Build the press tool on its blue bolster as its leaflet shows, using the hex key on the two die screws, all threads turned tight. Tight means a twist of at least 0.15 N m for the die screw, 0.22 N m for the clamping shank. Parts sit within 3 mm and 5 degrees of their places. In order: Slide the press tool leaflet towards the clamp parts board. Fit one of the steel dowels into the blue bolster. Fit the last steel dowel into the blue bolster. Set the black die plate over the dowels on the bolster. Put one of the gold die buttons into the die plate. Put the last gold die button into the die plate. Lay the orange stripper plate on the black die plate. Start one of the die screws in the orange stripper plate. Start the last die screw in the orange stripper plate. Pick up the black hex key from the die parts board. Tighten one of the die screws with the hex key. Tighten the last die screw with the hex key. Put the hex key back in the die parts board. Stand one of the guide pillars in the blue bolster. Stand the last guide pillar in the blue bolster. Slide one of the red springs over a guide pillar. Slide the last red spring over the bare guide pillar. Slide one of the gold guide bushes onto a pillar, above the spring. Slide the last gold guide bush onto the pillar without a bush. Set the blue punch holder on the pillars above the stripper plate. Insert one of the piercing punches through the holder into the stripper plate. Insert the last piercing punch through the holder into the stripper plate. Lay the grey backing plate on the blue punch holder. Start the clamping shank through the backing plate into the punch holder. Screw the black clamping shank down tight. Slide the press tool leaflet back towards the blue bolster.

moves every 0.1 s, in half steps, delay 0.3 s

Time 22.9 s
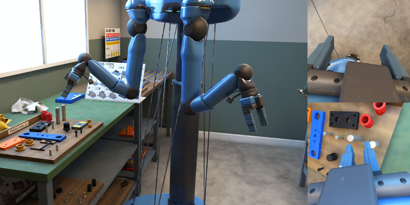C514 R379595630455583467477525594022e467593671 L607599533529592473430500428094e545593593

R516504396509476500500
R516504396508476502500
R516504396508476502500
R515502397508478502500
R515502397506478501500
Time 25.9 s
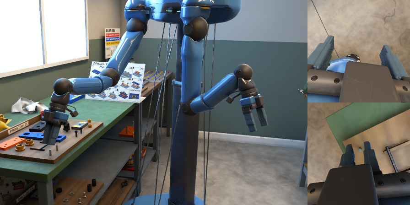C514 R396618521481591464412500547022e444564614 L607599533529592473430500428094e545593593

R500508500
hold
R500500500500498500478
R500500500
hold
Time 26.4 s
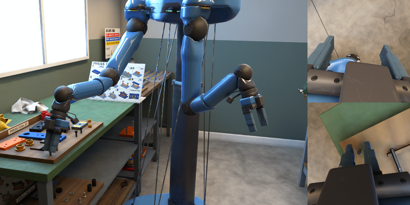C514 R396624521481591464412500547022e444564613 L607599533529592473430500428094e545593593

hold
hold
hold
hold
hold
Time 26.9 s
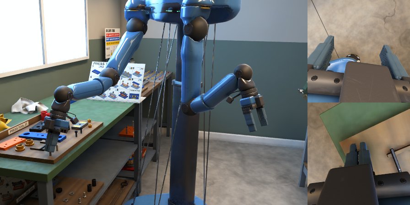C514 R396624521481591464411500547007e444563613 L607600533529592473430500428094e545593593

R500488500
R501472503
R501452516501502498500
R501440532501506498500
R502440560501508498500
R505450586502512496500
R504462599504514497500
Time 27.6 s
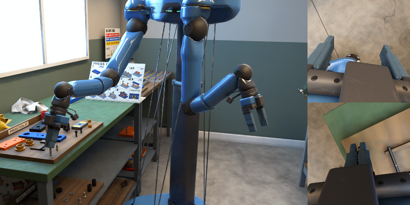C514 R396618523481591464412500547006e444565615 L607600532529592473430500428094e545593593

R504470604504514497500
R505476607504516497500
R505480607504516497500
R504484608503514499500
R501486609501516498500
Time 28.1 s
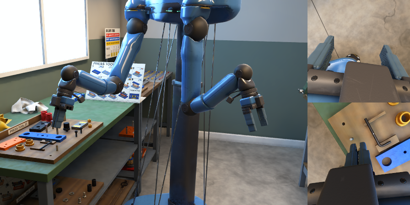C514 R397605545479592467417501556006e448578629 L607599533529592473430500428094e545593593

R500488608500516500500
R497490609500516500500
R495490608500516500500
R495490608499516502500
R492492609498516504500
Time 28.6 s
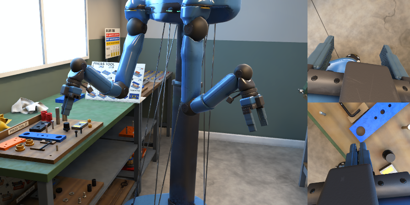C514 R398601575476593471426502567006e454587647 L607599533529592473430500428094e545593593

R491492608498516504500
R488492609500516504500
R488494609500516504500
R486496608500516504500
R483496609502516505500
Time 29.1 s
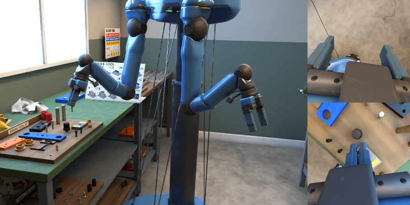C514 R397598604470591473437502577006e462592663 L607600533529592473430500428094e545593593

R483496609502516505500
R483496609503516504500
R483496611504516505500
R481498610504518505500
R481498610504518505500
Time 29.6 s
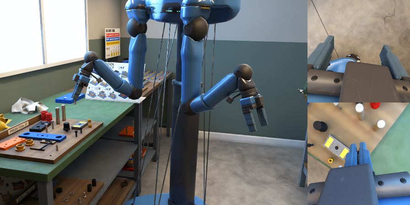C514 R393596634462590477448500586006e472593673 L607599533529592473430500428094e545593593

R480498611504516505500
R479500609505516503500
R478500610506518501500
R478500610504516500500
R478500610504516500500
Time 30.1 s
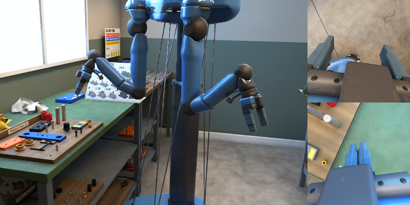C514 R389595664456589485462496592006e476593674 L607600533528592473430500428094e545593593

R476502610504516500500
R476502610503516499500
R475502609502518496500
R473504608502518496500
R473506608500516496500
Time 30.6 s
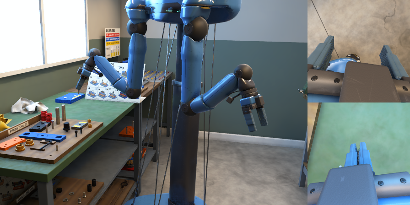C514 R383595693455589495476493597006e469593676 L607600533528592473430500428094e545593593

R473506608498516495500
R471506607498516495500
R469506606497516496500
R467508605497516496500
R466508604497516496500
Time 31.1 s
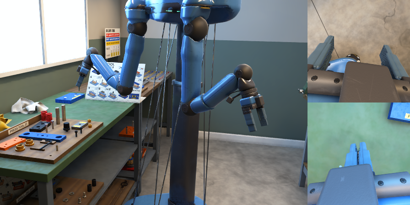C514 R376597722458591501490494599006e455590686 L607599533528592473430500428094e545593593

R464510603498516499500
R462512602498516499500
R460516601498516499500
R460518601499516502500
R461524599500516504500
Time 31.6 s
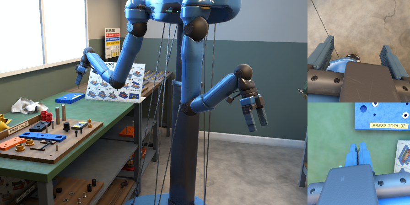C514 R367599750461592504504498600006e443583702 L607599533528592473430500428094e545593593

R463530596500514504500
R468540583501512503500
R475546564501510503500
R487540538
R494528515502504501500
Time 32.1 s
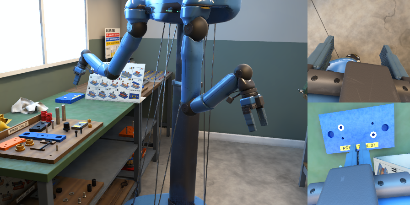C514 R357605777461592507518500598006e433571717 L607599533529592473430500428094e545593593

R498516504
hold
hold
hold
R500504500
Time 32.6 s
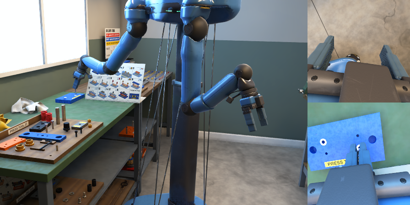C514 R353614787460591510523500597006e430566722 L607599533529592473430500428094e545593593

R498508499
R498516499499500497500
R498520499
R498516499
R500512500
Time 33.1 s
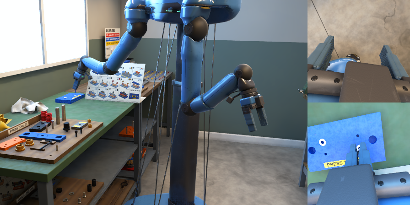C514 R353616787461591509523500597006e430566722 L607599533529592473430500428094e545593593

R500506500
R500504500
hold
R501504498
R500506500
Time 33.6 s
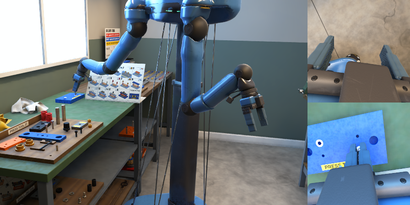C514 R353619786461592509523500597006e430565722 L607599533529592473430500428094e545593593

R500506500
hold
hold
hold
R500500500
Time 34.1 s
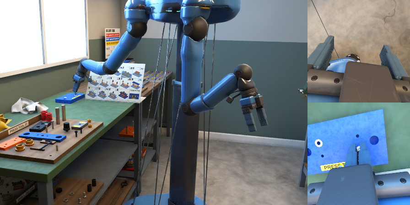C514 R353620786461592509523500597006e430565722 L607599533529592473430500428094e545593593

R500502500
R500506500
R500508500
R500508500
R500506500
R500504500
R500504500500500500511
